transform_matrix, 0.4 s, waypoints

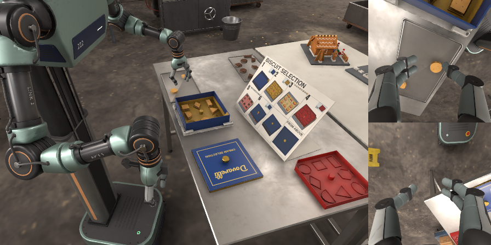R 402 -340 185, 0 0 -100, 0 100 0, 50, tips 0 -34 145, 12 33 146, -12 33 146. L 326 429 101, 4 5 -100, -72 -69 -6, 49, tips 0 34 146, 12 -33 147, -12 -32 147. Base. Camera 584 -742 822, -16 74 -65, 98 18 -4
right matrix: -1.000 0.000 -0.003 0.402 0.000 1.000 0.000 -0.340 0.003 0.000 -1.000 0.185; gripper: 0.050; thumb: 0.000 -0.034 0.145; index: 0.012 0.033 0.146; middle: -0.012 0.033 0.146
left matrix: 0.689 -0.723 0.043 0.326 -0.725 -0.687 0.049 0.429 -0.006 -0.065 -0.998 0.101; gripper: 0.049; thumb: 0.000 0.034 0.146; index: 0.012 -0.033 0.147; middle: -0.012 -0.032 0.147
base: 0.000 0.000 0.000

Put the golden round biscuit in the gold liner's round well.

right matrix: -1.000 0.001 -0.002 0.402 0.001 1.000 0.000 -0.339 0.002 0.000 -1.000 0.186; gripper: 0.049
left matrix: 0.754 -0.657 0.000 0.277 -0.657 -0.754 0.005 0.453 -0.003 -0.004 -1.000 0.065
